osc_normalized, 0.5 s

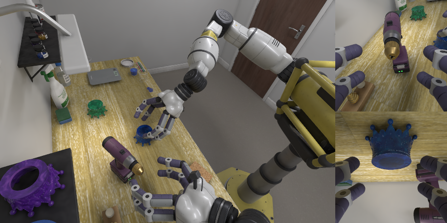R 881 -115 100, 68 23 -70, -32 95 0, 115, tips 29 -72 234, 29 69 234, -29 69 234, -29 -68 234. L 871 201 194, 72 -59 -37, -69 -68 -26, 116, tips 29 73 234, 29 -68 234, -29 -68 235, -29 68 235. Camera 894 458 814, -14 -68 -72, -99 10 10

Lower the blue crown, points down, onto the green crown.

[0.108, 0.036, -0.141, 0.000, 0.000, 0.000, -0.01, 0.000, 0.032, 0.000, 0.000, -0.018, 0.000, 0.000, -0.018, 0.000, 0.000, 0.018, 0.000, 0.000, -0.004, 0.001, 0.000, 0.000, 0.000, 0.00, 0.000, -0.040, -0.001, 0.000, 0.030, 0.000, 0.000, 0.030, 0.000, 0.000, -0.030, 0.000]
